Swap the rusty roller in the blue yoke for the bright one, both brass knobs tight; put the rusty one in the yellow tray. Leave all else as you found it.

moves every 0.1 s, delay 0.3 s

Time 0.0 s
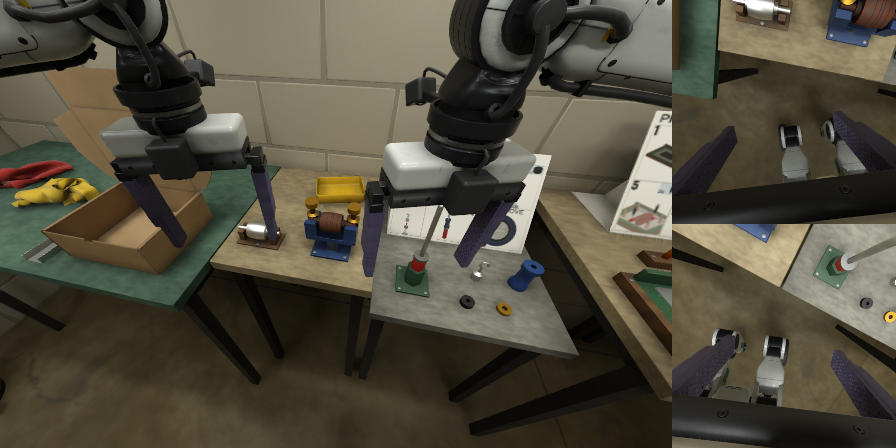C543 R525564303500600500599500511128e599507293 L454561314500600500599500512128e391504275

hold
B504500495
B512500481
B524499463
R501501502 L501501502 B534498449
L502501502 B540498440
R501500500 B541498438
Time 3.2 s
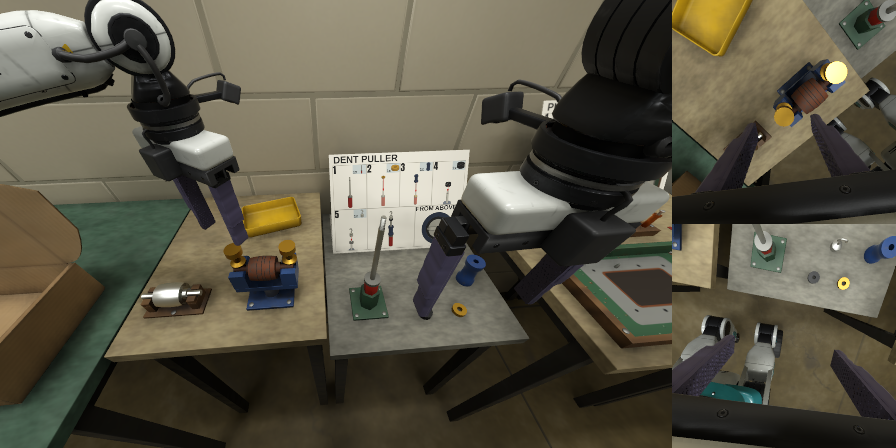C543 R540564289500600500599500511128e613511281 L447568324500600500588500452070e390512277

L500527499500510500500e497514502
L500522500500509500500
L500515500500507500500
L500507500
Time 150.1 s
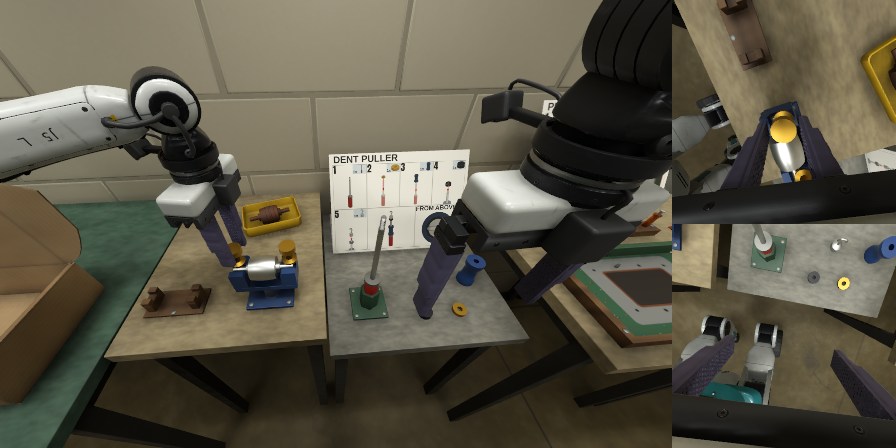C543 R540563289500600500599500511128e613511282 L448583324500600500499500600040e389521278

L499500500500441500500
L500500500500441500500e500492498
L500500500500441500500
L500500500500443500500
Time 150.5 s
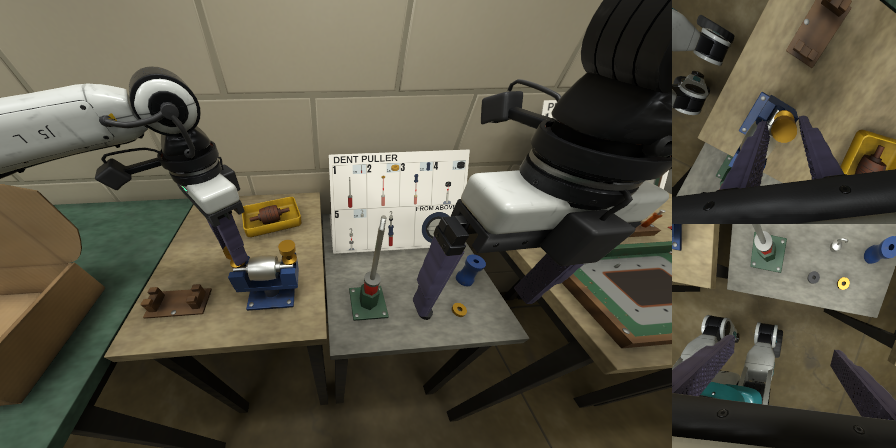C543 R540564289500600500599500511128e613511281 L448583324500600500429500571040e388520278

L500500500500448500478
L500500500500468500500
L500500500500489500500
hold
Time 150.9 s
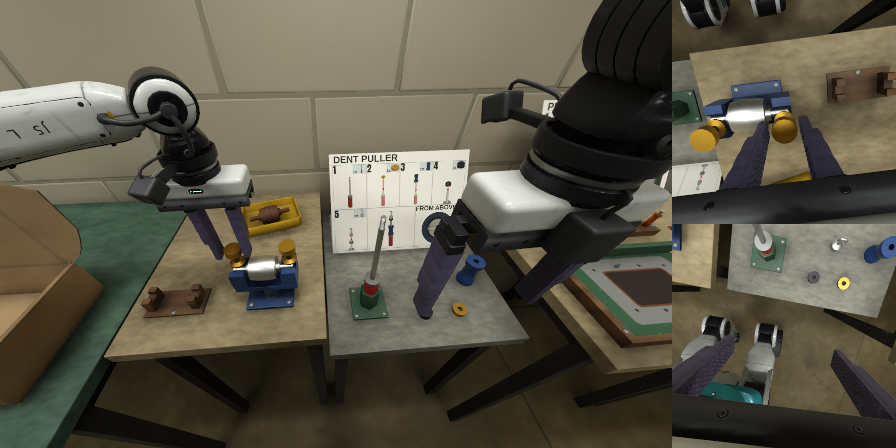C543 R540563289500600500599500511128e613511282 L448583324500600500402500480040e388517277

hold
hold
hold
hold
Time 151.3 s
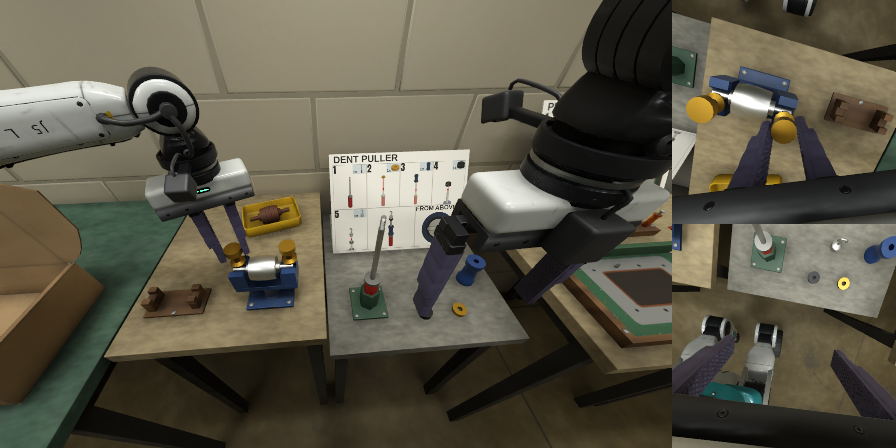C543 R540563289500600500599500511128e613511282 L448583324500600500412500453031e388517277

L501500500500524500500
L501500500500548500500
L501500500500557500500
L500500500500558500500
L500500500500558500500e499503500
L501500500500558500500
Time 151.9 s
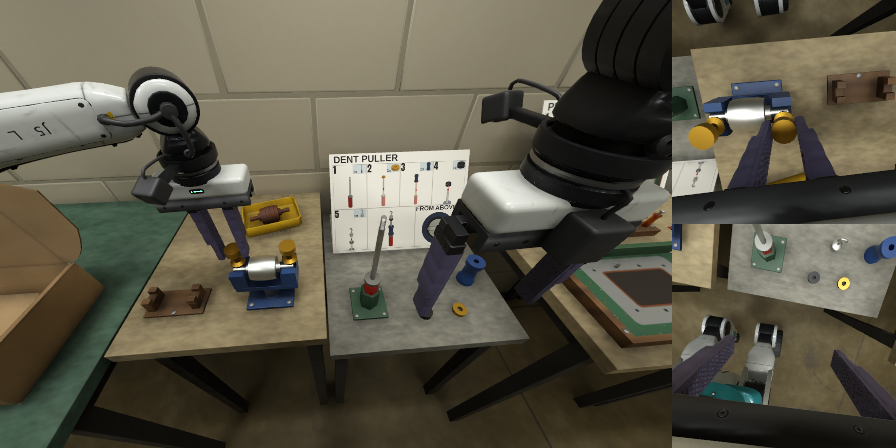C543 R540563289500600500599500511128e613511282 L448583324500600500400500497031e389518278

L501500500500558500500
L501500500500558500500
L500499500500558500500e500500500
L500499500500558500500
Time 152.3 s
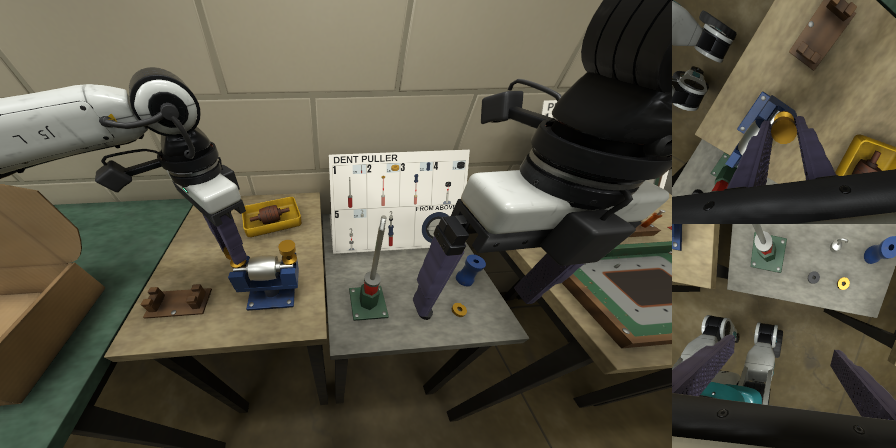C543 R540564289500600500599500511128e613511282 L448583324500600500433500574031e388520278

L501499500500557500500
L501499500500557500500
L501499500500558500500
L501499500500558500500
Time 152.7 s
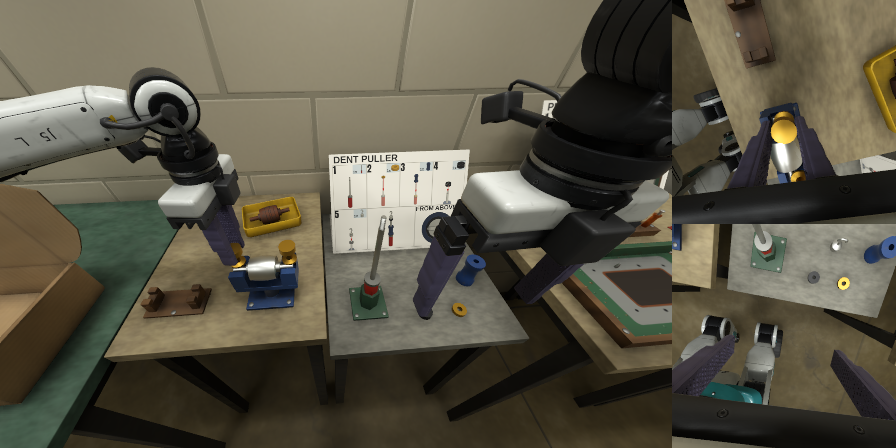C543 R540564289500600500599500511128e613511281 L447583324500600500514500599031e388521278

L500499500500558500500
L501499500500557500500e500500500
L501499500500552500500
L501499500500547500500
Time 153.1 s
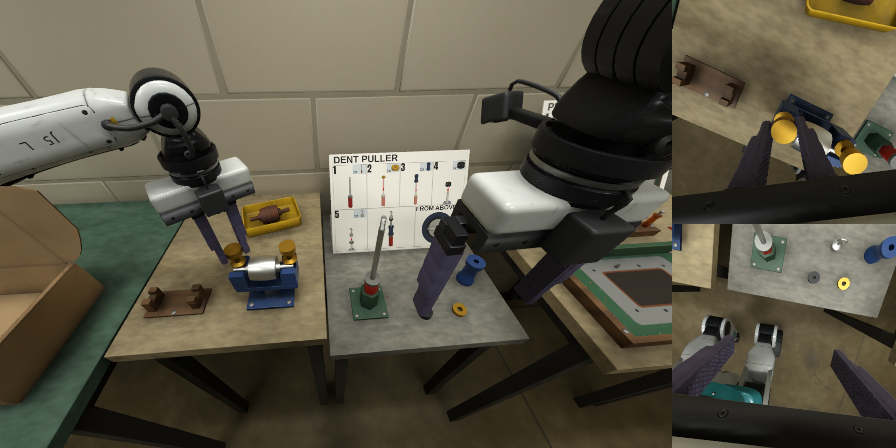C543 R540564289500600500599500511128e613511281 L448583324500600500584500554031e388524279

L501499500500542500500
L501499500500538500500
L501499500500531500500
L501500500500524500500
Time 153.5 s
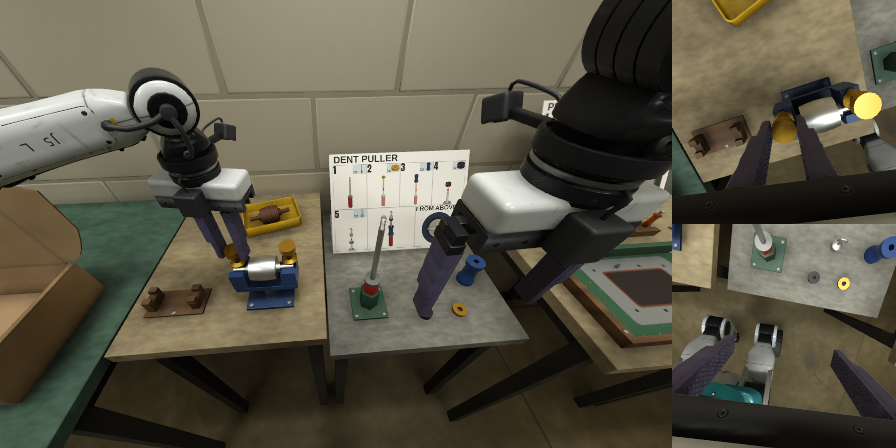C543 R540564289500600500599500511128e613511281 L448583324500600500598500482032e388524279

L500500500500513500500
L500500500500505500500
hold
hold
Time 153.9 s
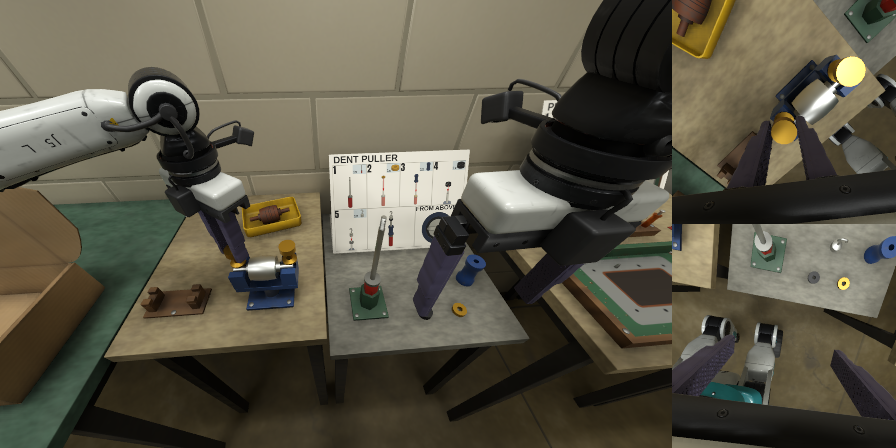C543 R540564289500600500599500511128e613511281 L448583324500600500584500446032e388526279

L500500500500501500519
hold
hold
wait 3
L500494500
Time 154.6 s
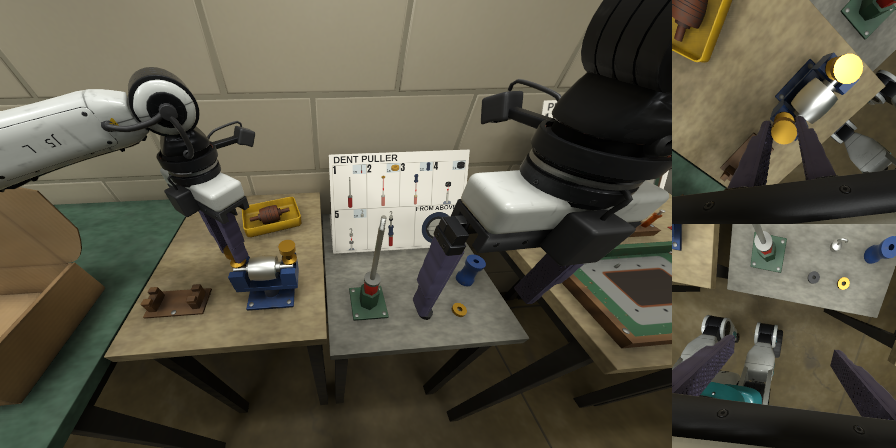C543 R540564289500600500599500511128e613511282 L448583324500600500583500444037e388526279

L500483499
L500471494500500500540
L501462485
L501461473e495479491
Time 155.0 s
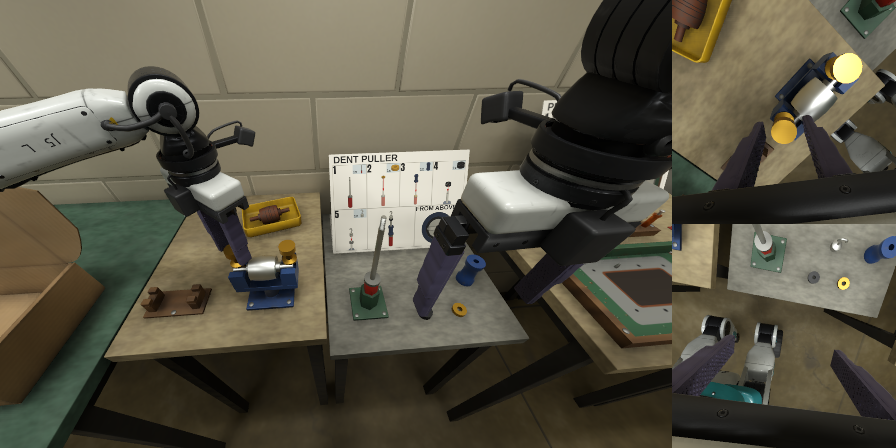C543 R540564289500600500599500511128e613511282 L448582324500600500582500443050e388525279

L501467462e491481487
L501475459e490486487
L501482463e491489488
L501489471e493487488
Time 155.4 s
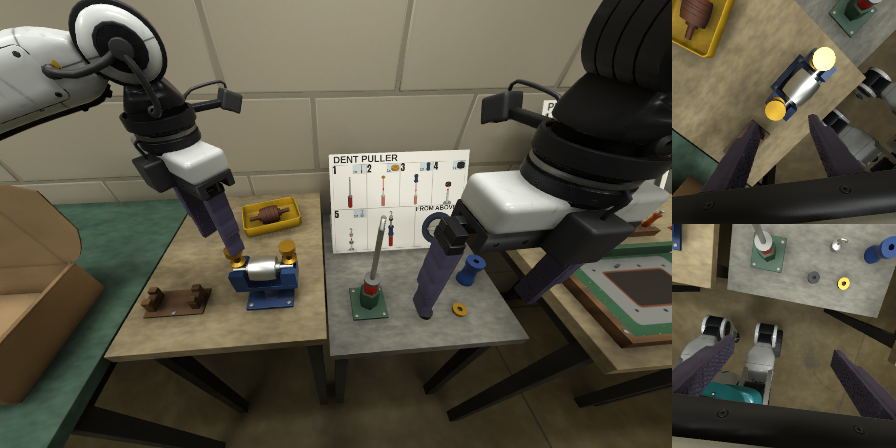C543 R540564289500600500599500511128e613511281 L448567317500600501582500443076e387518277

L500494480e495489490
L500497488e498492494
hold
hold
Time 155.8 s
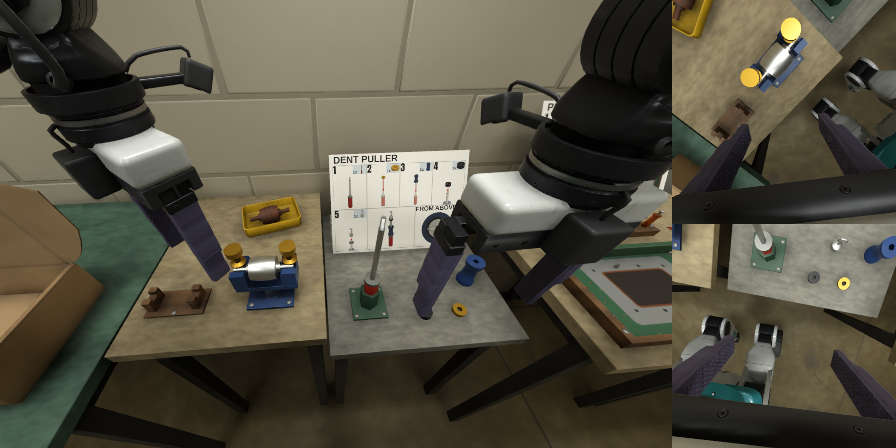C543 R540564289500600500599500511128e613511282 L448559302500600501582501443090e383512271

hold
hold
hold
hold
